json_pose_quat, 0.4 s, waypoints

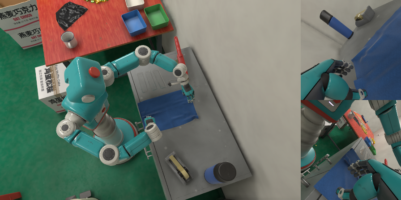R 331 62 855, 0 0 -100, -68 73 0, 36, tips 10 8 82, 14 54 83, 2 54 82, -8 54 80, -19 55 72. L 442 292 845, 16 -11 -98, -81 56 -20, 45, tips 10 -5 82, 14 -59 83, 3 -60 83, -8 -60 80, -18 -58 72. Camera 523 -181 1908, -22 33 -92, 89 46 -5
{"right": {"position": [0.331, 0.062, 0.855], "rotation": [0.002, -0.364, 0.931, -0.001], "gripper": 0.036, "thumb": [0.010, 0.008, 0.082], "index": [0.014, 0.054, 0.083], "middle": [0.002, 0.054, 0.082], "ring": [-0.008, 0.054, 0.080], "little": [-0.019, 0.055, 0.072]}, "left": {"position": [0.442, 0.292, 0.845], "rotation": [0.046, -0.463, 0.881, -0.088], "gripper": 0.045, "thumb": [0.010, -0.005, 0.082], "index": [0.014, -0.059, 0.083], "middle": [0.003, -0.060, 0.083], "ring": [-0.008, -0.060, 0.080], "little": [-0.018, -0.058, 0.072]}}

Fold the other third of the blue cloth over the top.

{"right": {"index": [0.014, 0.055, 0.083], "ring": [-0.009, 0.055, 0.080], "little": [-0.019, 0.054, 0.073]}, "left": {"position": [0.491, 0.245, 0.853], "rotation": [0.010, -0.518, 0.855, -0.023], "gripper": 0.035, "thumb": [0.010, -0.008, 0.083], "index": [0.014, -0.055, 0.083], "middle": [0.003, -0.054, 0.083], "ring": [-0.008, -0.053, 0.080], "little": [-0.018, -0.055, 0.072]}}
